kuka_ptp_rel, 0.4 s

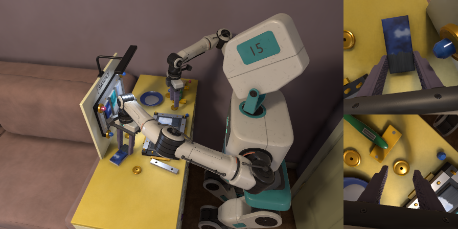R joints 133 51 -125 109 -66 82 16, 425 -260 49, 1 0 -100, -53 85 0, 53. L joints 108 1 -115 51 -73 89 -64, 592 86 18, 8 23 -97, 94 -34 0, 52. Torso joints 220. Base. Camera 241 694 884, 15 -71 -69, -98 -20 0

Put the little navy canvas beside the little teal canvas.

R: PTP_REL {A1 0.04, A2 0.00, A3 0.01, A4 0.07, A5 0.00, A6 0.01, A7 0.06}
L: PTP_REL {A1 4.15, A2 1.57, A3 2.13, A4 3.48, A5 0.82, A6 2.50, A7 -2.38}
L: GRIP(49.4)
